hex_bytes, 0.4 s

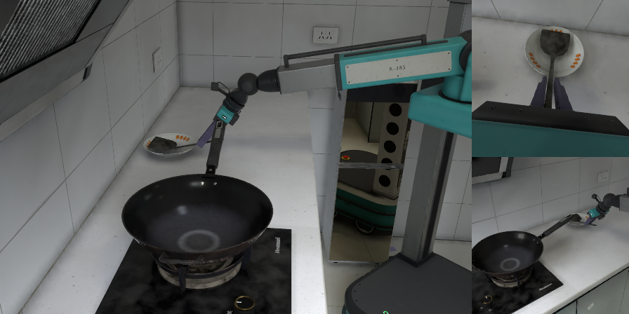R -114 672 1554, -59 80 10, 16 0 99, 19. Camera 719, 0 43 91, 100 -1 0

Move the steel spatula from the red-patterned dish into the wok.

89F803720800800800FFF
